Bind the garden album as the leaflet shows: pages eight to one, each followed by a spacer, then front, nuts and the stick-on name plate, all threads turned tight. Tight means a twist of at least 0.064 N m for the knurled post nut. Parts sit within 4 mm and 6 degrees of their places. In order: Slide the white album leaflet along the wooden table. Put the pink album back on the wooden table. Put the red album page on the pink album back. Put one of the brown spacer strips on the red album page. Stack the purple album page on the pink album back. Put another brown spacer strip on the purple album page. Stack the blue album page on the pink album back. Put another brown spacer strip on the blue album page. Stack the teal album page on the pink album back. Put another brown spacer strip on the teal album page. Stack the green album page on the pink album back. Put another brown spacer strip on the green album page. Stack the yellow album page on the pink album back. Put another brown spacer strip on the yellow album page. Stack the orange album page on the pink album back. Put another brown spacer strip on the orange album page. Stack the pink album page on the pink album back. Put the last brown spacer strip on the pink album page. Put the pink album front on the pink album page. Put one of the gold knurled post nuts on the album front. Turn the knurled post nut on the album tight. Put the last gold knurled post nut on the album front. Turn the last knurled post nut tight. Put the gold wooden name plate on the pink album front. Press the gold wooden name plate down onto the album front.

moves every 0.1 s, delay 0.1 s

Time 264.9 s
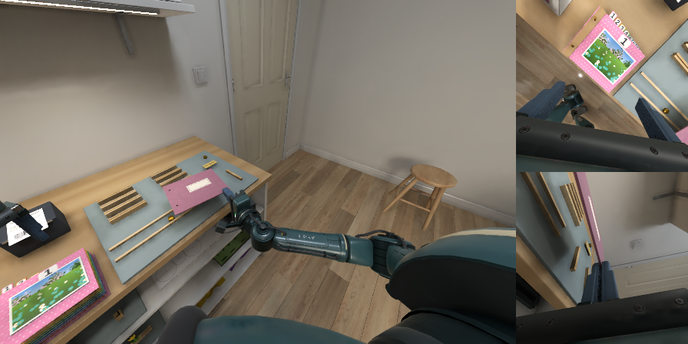C538 R471601358442500582500400501002e576598298 L393575282484599503519500598108e368520212

B490515510
B486520514
B483525518
B480529521
B477533523
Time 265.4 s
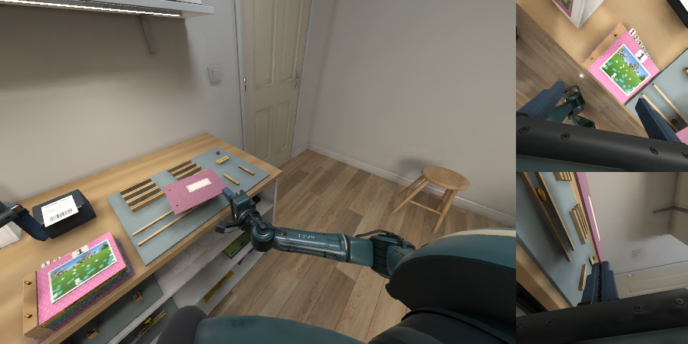C538 R471601359442500582500400501002e576598298 L393575282484599503519500598108e368520212

B475535525
B474536526
B474537526
B474537526
B475536526
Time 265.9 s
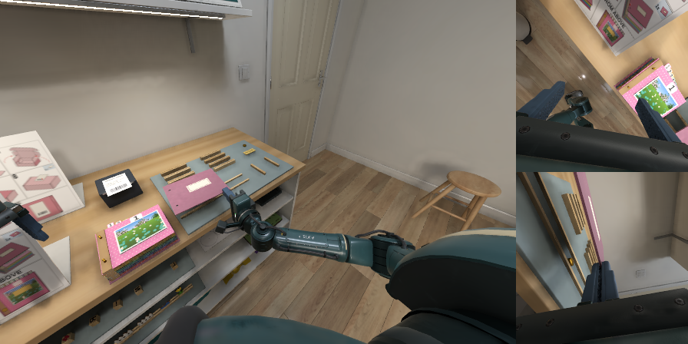C538 R471601359442500582500400501002e576598298 L393575282484599504519500598108e368520212

B476534525
B478532523
B480528520
B483524518
B486520514
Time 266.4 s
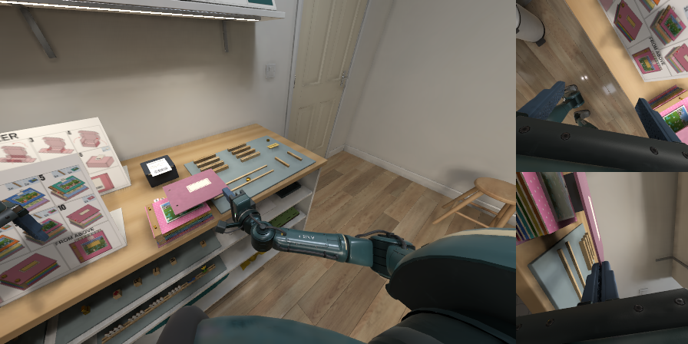C538 R471601359442500582500400501002e576598298 L393575282484599504519499598108e368521213

B490515511
B493509507
hold
hold
hold
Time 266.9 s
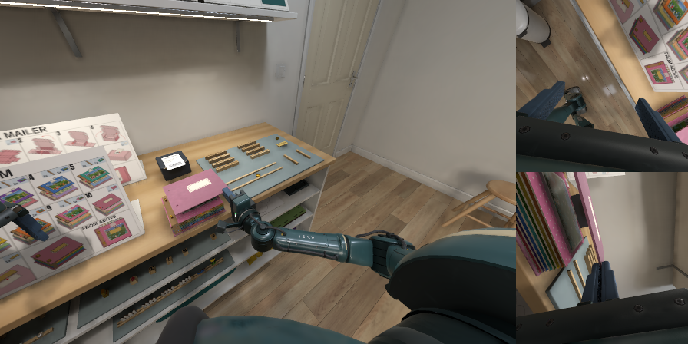C538 R471601359442500582500400501002e576598298 L393575282484599504519500598108e368520213

hold
hold
R500505500
R500510500 L501501502
R500513500501500500500 L505504511500496501500
R501510500 L509508521500492502500
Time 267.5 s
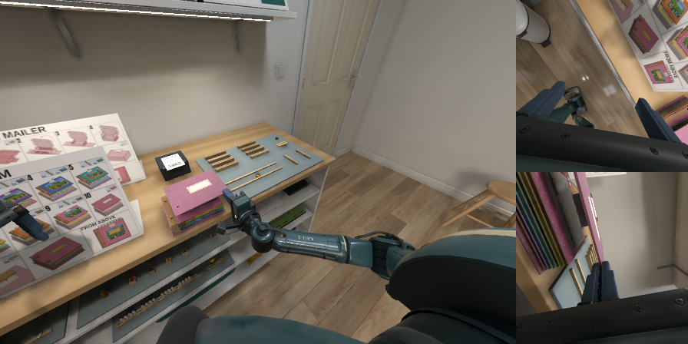C538 R471604359442500582500400500002e576599297 L394575282484599503518500598108e369519215

R501507500 L515512533499489503500
R500502500 L518514541499486504500
L520516545499485504500
L520517545499485504500
L521517545500484504500
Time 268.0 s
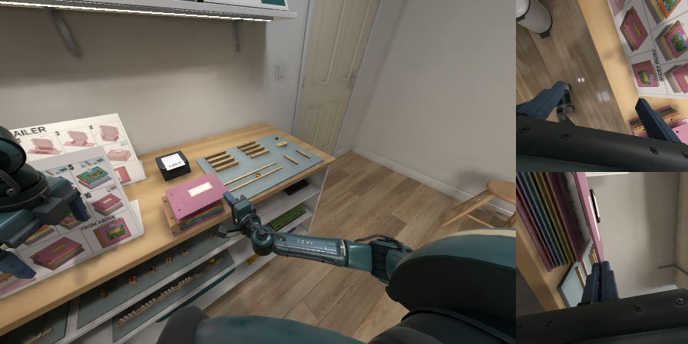C538 R471606359442500582500400500002e575600296 L402582301477597497495502600108e378512243

L521516545500484504500e533500555
L520516545500484504500
L520516545499485504500
L520517545499485504500
L520517545500484505500
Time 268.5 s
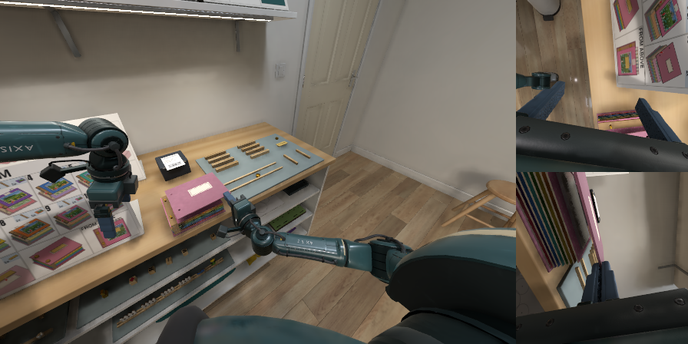C538 R471606359442500582500400500002e575600296 L412590322473596489470502595108e393514266

R500500500 L520516544500484505500
L519515541499486504500
L515512534500489503500
L510509524500491503500
L504504513
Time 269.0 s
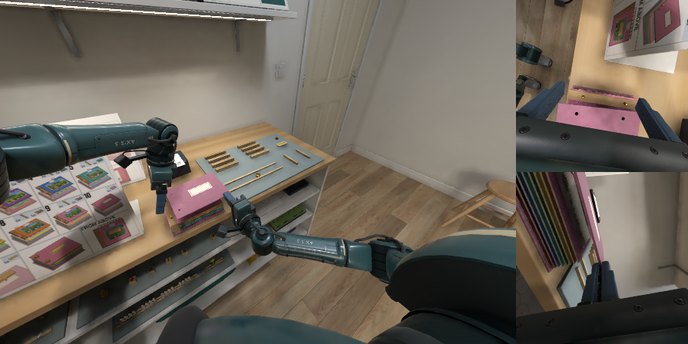C538 R471606359442500582500400500002e575600296 L423599345470593479445500583108e421531287

L501502505
hold
hold
hold
hold
hold
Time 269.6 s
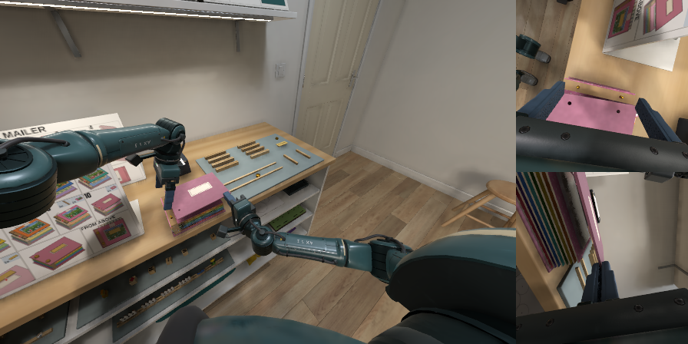C538 R471606359442500582500400500002e575600296 L424600347469593479443500582108e424533288

R500499501
hold
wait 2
R494501495500501500500
R487502490500502500500
R484503487500503500500
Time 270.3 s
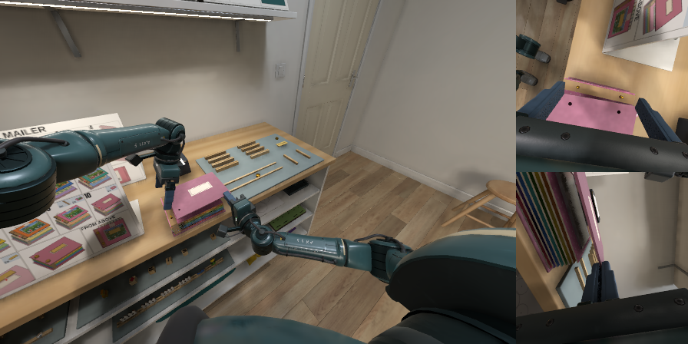C538 R469606358443500582500400500002e573601295 L424599347469593479443500582108e423532288

R486502489500503500500
R492502493
hold
hold
hold
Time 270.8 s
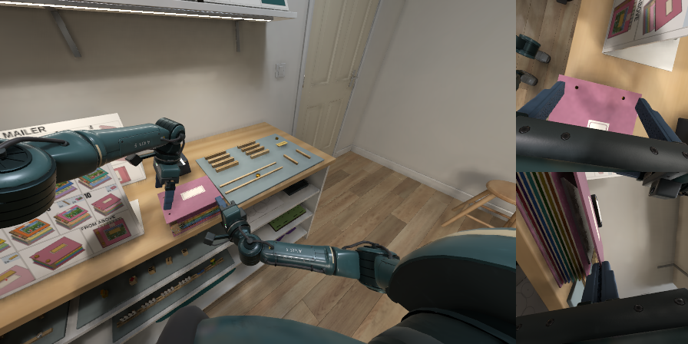C538 R465607354446500584500400500002e568604294 L424600347469593479443500582108e423532288

hold
R500499500501500500500
R499499500503500497500
R499498499505500493500
R499498499505499492500
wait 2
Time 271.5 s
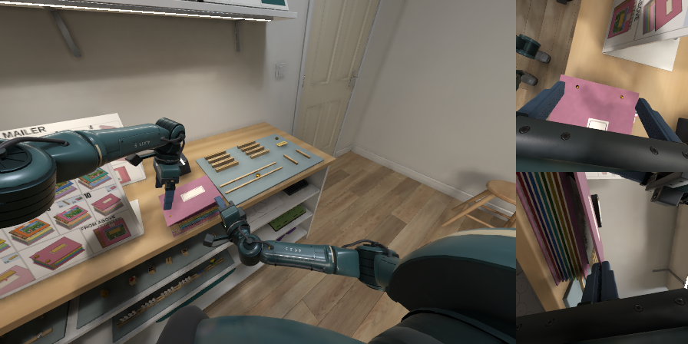C538 R464607354445500584491401494002e568603295 L424600347469593479443500582108e423532288

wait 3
R499500499
hold
hold
L501510500
L501521500500501500500
L501526501500502500500
L500522501
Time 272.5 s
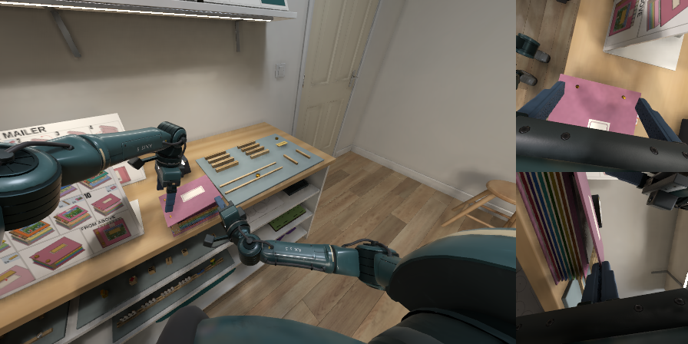C538 R464607354446500584491401494002e568603295 L424605347469593479443500582108e424536288

L500513501
hold
hold
L500500499
hold
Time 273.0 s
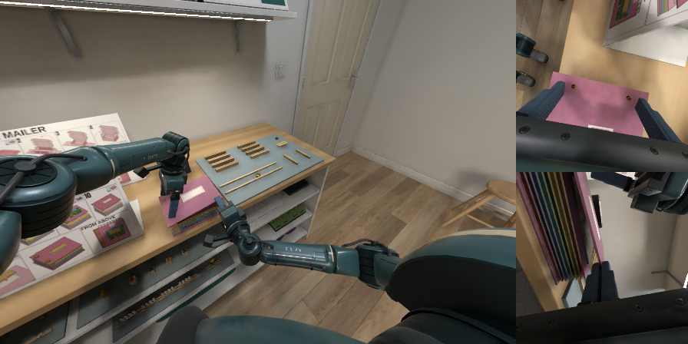C538 R464607354446500584491401494002e568603295 L424610348469593479444500583108e425539289

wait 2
L500502500
L500504500
L500505500
L500505500
L500505500
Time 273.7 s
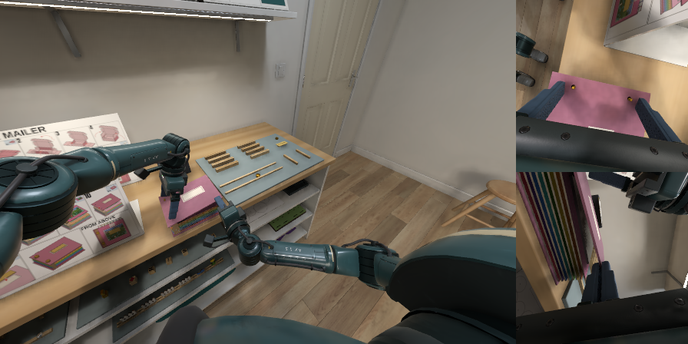C538 R464607354446500584491401494002e568603295 L424611348469593479444500583108e425540289

L500505500
R500500500 L500499500
hold
hold
hold
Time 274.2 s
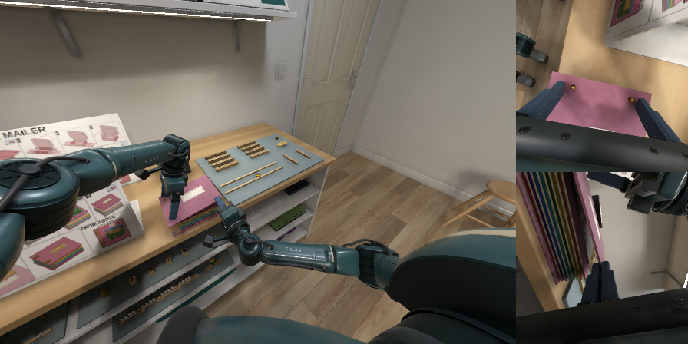C538 R464607354445500584491401494002e568603295 L424611348469593479444500583108e425540289

hold
hold
R500500500500500500515 L500500501
hold
hold
hold
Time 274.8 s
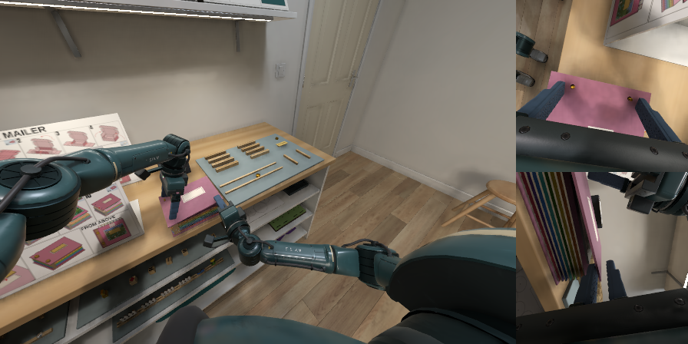C538 R464607354445500584491401494017e568603295 L424611348469593479444500583108e426540289

R501500499
R503500496
R505500493
R507500489
R508500487
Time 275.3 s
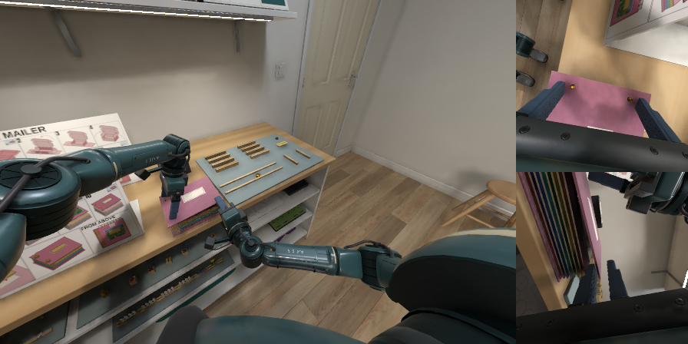C538 R466607352445500584491401494017e570603294 L424611348469593479444500583108e426540289

R509500487
R508499489
R505500493
hold
hold
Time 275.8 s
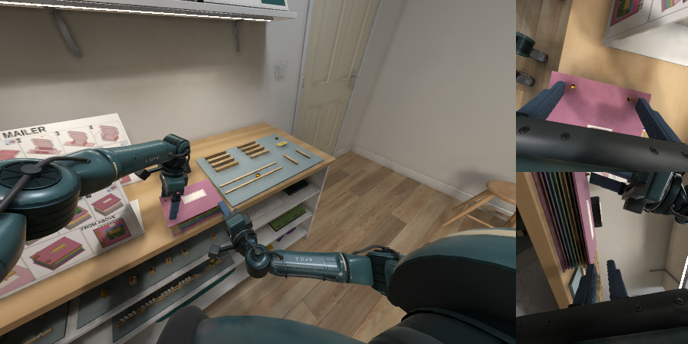C538 R469607346445500584491401494017e574603291 L424611348469593479444500583108e426540289

hold
L500501500
L500503499500501499500
L500505499
L499505500
L500504500
hold
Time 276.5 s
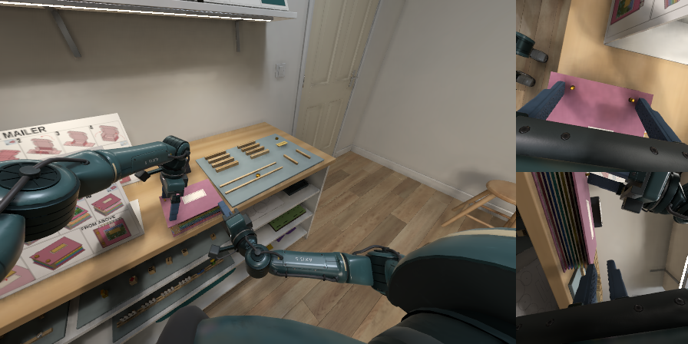C538 R469607347445500584491401494017e574603292 L424613348469593480445500583108e425541289

hold
R507501503499496493500 L500495500
R514502506497490486500 L500487500
R522501509495485479500 L500477500
R527502509494482475500 L500472500
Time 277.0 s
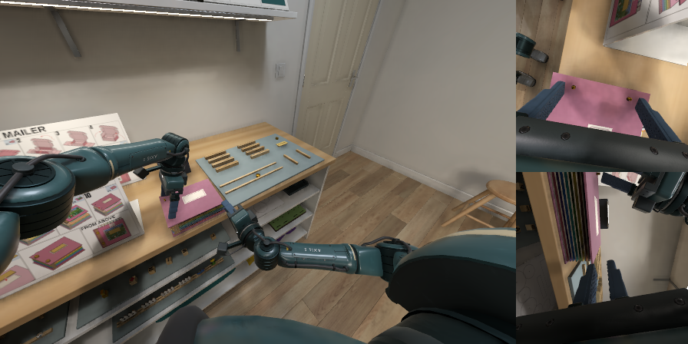C538 R474608348437514576474404496017e583595297 L424608348469593480445500583108e424537288

R530501510493481473500 L500475500
R531502510493481473500 L500482500
R530502509493482474500 L500490500
R528503508494483476500
R527502507494484478500 L500500500
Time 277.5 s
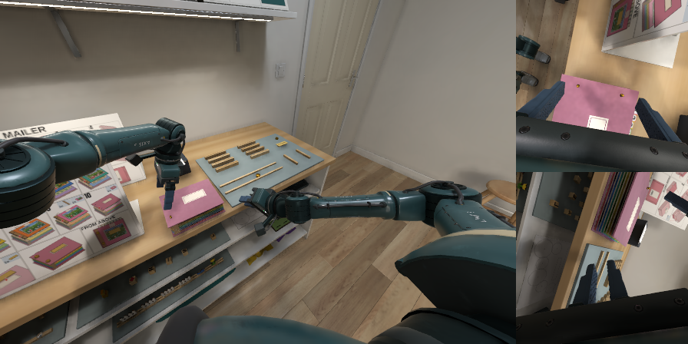C538 R489609353431553550435425489017e598561310 L424600348469593479445500583108e423533288

R527501507494485479500e500443512
R526500507494486479500e496449510
R528500509495485477500e493459507 Le501498500
R531501508494483476500
R533501507493482475500
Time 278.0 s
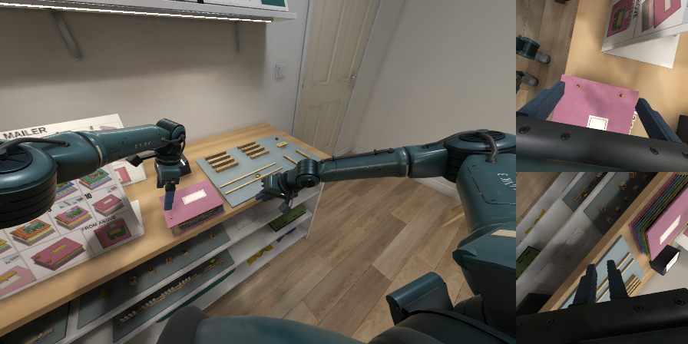C538 R505610357448581527415454475017e597538314 L424600348469593479445500583108e424532288

R534499507493480473500
R537499508493479472500
R537498509493480472500
R534498508493482474500
R528498507495485479500
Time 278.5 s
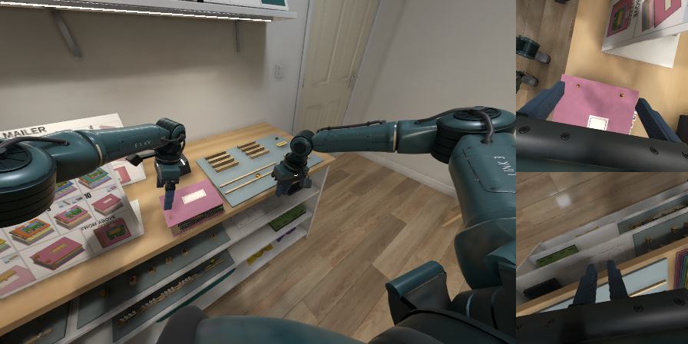C538 R523609361487599504415491448017e589532318 L424600348469593479445500583108e424532288

R519499505497490486500e486492506
R510500503498495493500
hold
hold
hold
